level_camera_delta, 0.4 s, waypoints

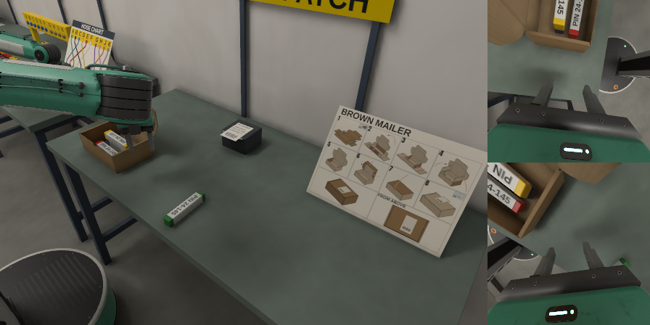R -349 633 950, 0 100 1, 99 0 12, 57. L -696 619 1234, 26 94 -24, -68 0 -73, 60. Base. Camera 758, -1 59 81, 100 1 0

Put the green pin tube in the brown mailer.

R599502387500557500506 L500500500500500500500 B500500500
